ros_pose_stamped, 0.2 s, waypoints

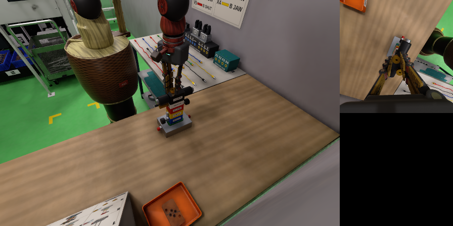R 602 22 270, 1 0 -100, -98 -19 -1, 23. Base. Camera 937 -314 650, -48 46 -74, 69 72 0
pose: {position: {x: 0.6022, y: 0.0223, z: 0.2702}, orientation: {x: -0.770, y: 0.638, z: -0.002, w: 0.003}}
gripper: {position: 0.0233}
base: {forward: 0.0000, left: 0.0000, turn_left: 0.000}

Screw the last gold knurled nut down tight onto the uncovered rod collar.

pose: {position: {x: 0.6021, y: 0.0217, z: 0.2706}, orientation: {x: -0.583, y: 0.813, z: -0.003, w: 0.001}}
gripper: {position: 0.0143}
